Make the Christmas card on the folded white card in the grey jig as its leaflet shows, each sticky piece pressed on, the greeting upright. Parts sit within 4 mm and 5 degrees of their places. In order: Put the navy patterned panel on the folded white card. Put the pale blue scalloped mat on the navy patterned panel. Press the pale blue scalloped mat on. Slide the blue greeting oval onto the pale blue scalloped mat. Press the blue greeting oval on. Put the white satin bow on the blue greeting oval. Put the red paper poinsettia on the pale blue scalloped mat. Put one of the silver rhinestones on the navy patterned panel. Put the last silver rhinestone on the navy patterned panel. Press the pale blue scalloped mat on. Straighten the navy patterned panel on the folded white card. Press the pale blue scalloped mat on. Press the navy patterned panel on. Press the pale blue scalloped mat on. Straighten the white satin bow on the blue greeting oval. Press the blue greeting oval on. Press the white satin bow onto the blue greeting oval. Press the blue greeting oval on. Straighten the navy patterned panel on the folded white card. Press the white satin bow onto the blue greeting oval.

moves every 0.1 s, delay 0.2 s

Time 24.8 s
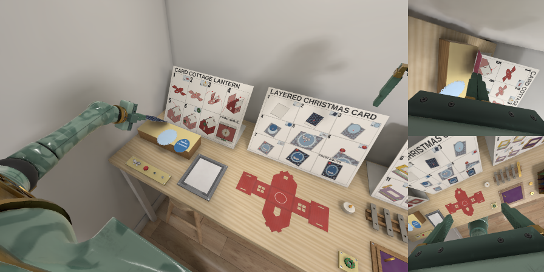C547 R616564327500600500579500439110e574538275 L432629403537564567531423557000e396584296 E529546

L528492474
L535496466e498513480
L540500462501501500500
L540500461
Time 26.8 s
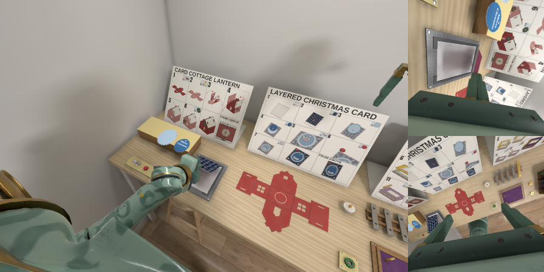C547 R616563327500600500579500439110e574538276 L496638343537564567531423556000e421614259 E529546

hold
L501504501
L501509501
L501510501
L501508500500499500500
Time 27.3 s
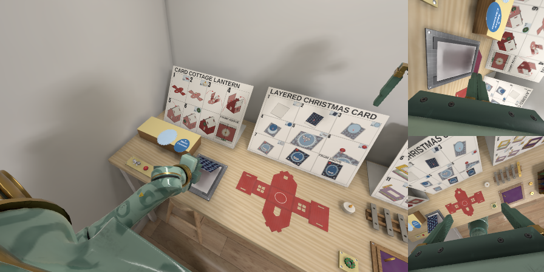C547 R616563327500600500579500439110e574538276 L496640344537564567531423556000e421614260 E529546

L501504500
L501501500500500500540
L500500500500500500540
L500500499500500500540
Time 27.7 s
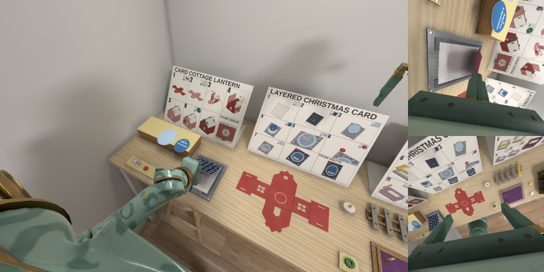C547 R616564327500600500579500439110e574538276 L496642344536564568531423556000e422614259 E529546

L500500499500500500514
hold
hold
hold
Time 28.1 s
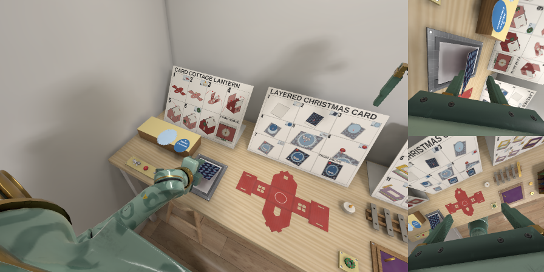C547 R616564327500600500579500439110e574538276 L496643344537564568531423556050e422614259 E529546

L499503499497500501500
L498507497494500503500
L498512496490500505500
L497515495488500507500e509502511
L497517495486500508500e512502513
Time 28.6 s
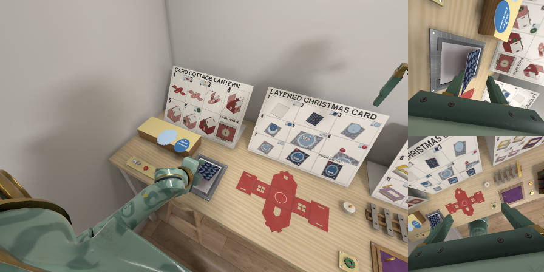C547 R616563327500600500579500439110e574538276 L496645343535569564533428561050e424615261 E529546

L497517496486500508500e515502513
L498516496485500508500e518503513
L498515497485500508500e520503514
L499512497487500507500e520502513
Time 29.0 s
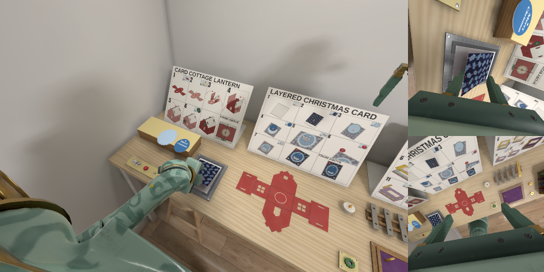C547 R616564327500600500579500439110e574539275 L495653341526584548541445573050e430616266 E529546

L500510498488500506500e518501512
L499507498491500505500
L499504499494500504500
L500502499
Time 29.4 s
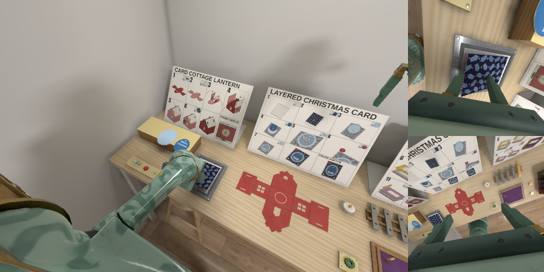C547 R616564327500600500579500439110e574538275 L495658341517593531545464582050e437616271 E529546

hold
hold
hold
hold
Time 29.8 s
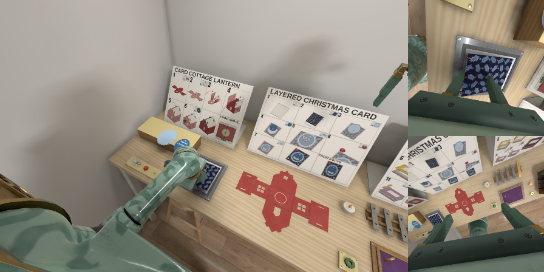C547 R616564327500600500579500439110e574538275 L495659340515595528546469583050e438616272 E529546

L499501500497500502500
L499502500494500503500
L500503500491500505500
L500503500488500506500
L500503500487501507500
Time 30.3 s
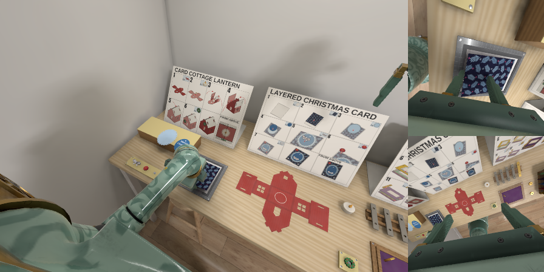C547 R616564327500600500579500439110e574538276 L494660341512597522547475585050e443616274 E529546

L500503499487501507500
L499502499489500506500
L499502499492500505500
L500503499495500503500
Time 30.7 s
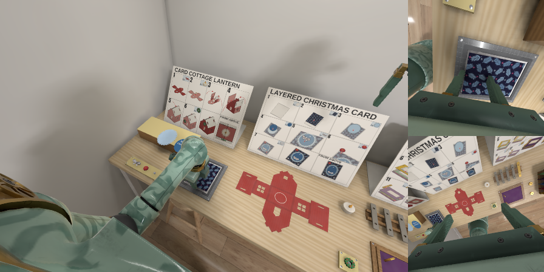C547 R616564327500600500579500439110e574538275 L494661340502600504549496587050e452615280 E529546

L500504499
hold
hold
hold
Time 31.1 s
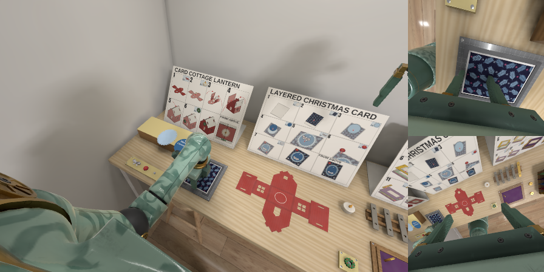C547 R616564327500600500579500439110e574538275 L494663340499600497549503587050e455614282 E529546

hold
L500501500
L500502500
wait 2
L497492501501500500500e496501500
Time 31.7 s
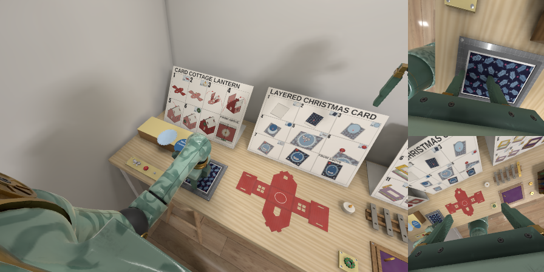C547 R616564327500600500579500439110e574538276 L494663341499600498549503587050e455614282 E529546

L494482504504500498500
L489473509508500495500
L484470513511500494500
L481471516513500493500
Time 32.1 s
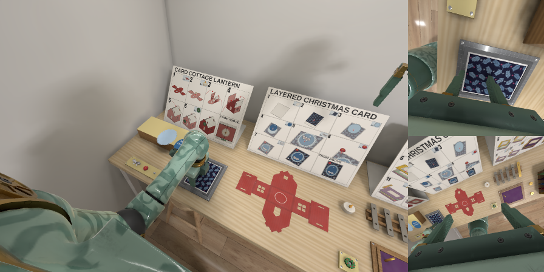C547 R616564327500600500579500439110e574538275 L492656342502600504549495587050e451615280 E529546

L479474518514500492500
L475479520515499491500
L473485522515499491500
L471492524515500492500
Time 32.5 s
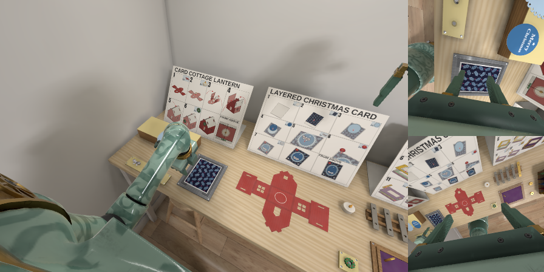C547 R616564327500600500579500439110e574538275 L482645350513596524547472584050e439615278 E529546

L469496525515500492500
L468498525515500492500
L467498525515500492500
L467498525515500492500
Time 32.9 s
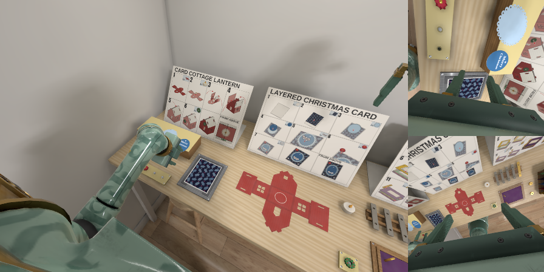C547 R616564327500600500579500439110e574538275 L470642360524586544542450575050e424613274 E529546

L467498525515500492500
L468500525514500492500
L470502525512500493500
L477502521509500495500
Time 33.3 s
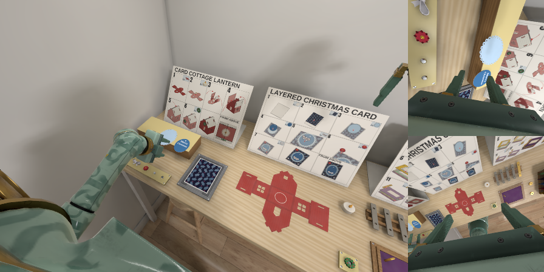C547 R616564327500600500579500439110e574538276 L456642371534572561535430563050e414610270 E529546

L485503515506499497500
L493502508
hold
L500500499500500500500
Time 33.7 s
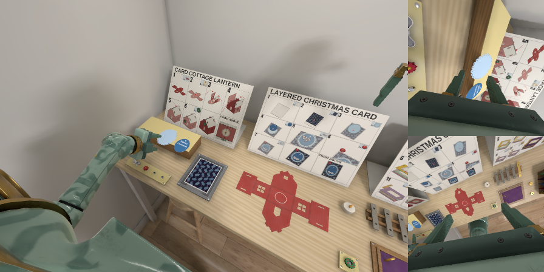C547 R616564327500600500579500439110e574538275 L449643378537564567531423556050e411608271 E529546

hold
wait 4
L501500500
hold
hold
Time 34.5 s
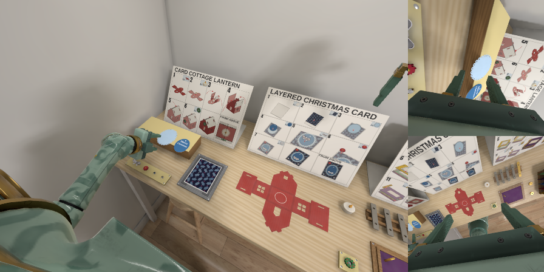C547 R616564327500600500579500439110e574538275 L449643378537564567531423556050e412608271 E529546

hold
L503503505
L506507510500499500500
L507509512
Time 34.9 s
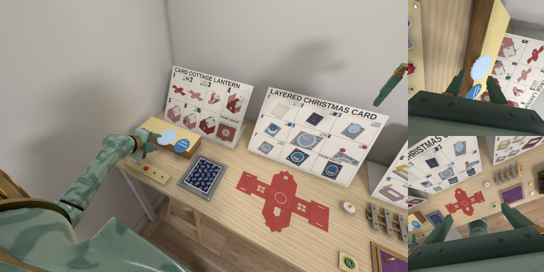C547 R616564327500600500579500439110e574538276 L450644379537564567531423556050e412609272 E529546

L506509511
L505508509
L504506507
L502503504
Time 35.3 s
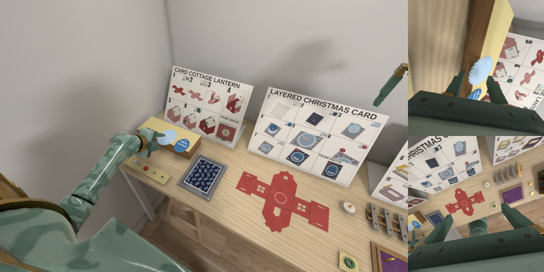C547 R616564327500600500579500439110e574538275 L453648384536564568531423556050e416609276 E529546

hold
hold
L500499499500500500462
hold
hold
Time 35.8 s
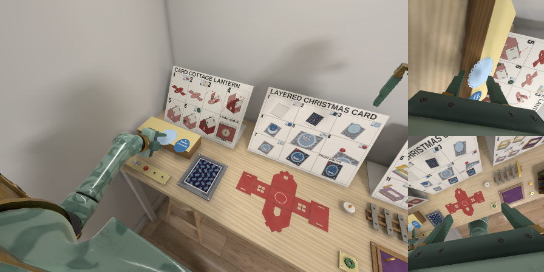C547 R616564327500600500579500439110e574538275 L453649385536564568531423556050e417609277 E529546

hold
hold
hold
L500495499
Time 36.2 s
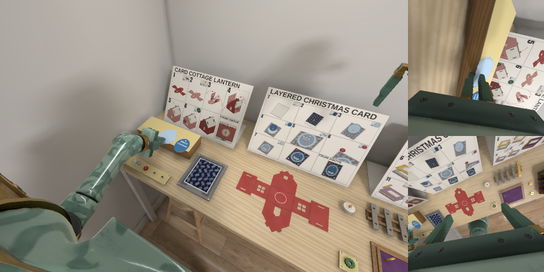C547 R616564327500600500579500439110e574538275 L453649385536564568531423556012e417609277 E529546

L499491498500501500488
L499492498
hold
hold
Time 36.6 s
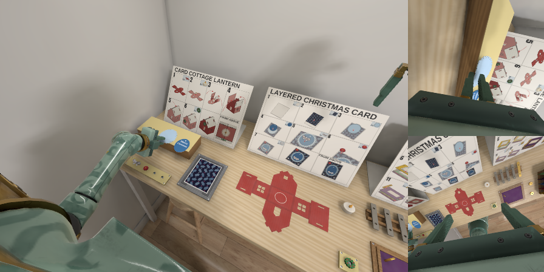C547 R616564327500600500579500439110e574538275 L453646385537564567531423556000e416609277 E529546

L500499499
L500494500
L501490502
L502486504
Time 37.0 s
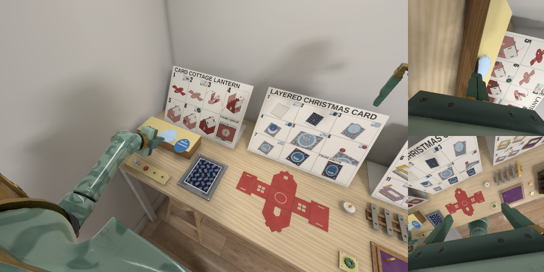C547 R616564327500600500579500439110e574538275 L453646384537564567531423556000e416609277 E529546

L503485505
L504483507
L505482510
L507481513
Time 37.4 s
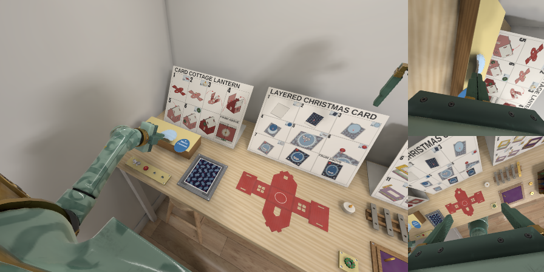C547 R616564327500600500579500439110e574538275 L454640386537564567531423556000e416608280 E529546

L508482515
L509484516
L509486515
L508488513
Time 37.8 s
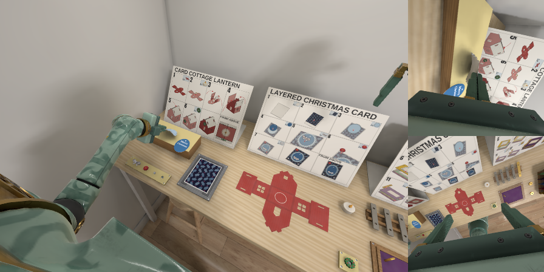C547 R616564327500600500579500439110e574538275 L457632392537564567531423556000e418606287 E529546

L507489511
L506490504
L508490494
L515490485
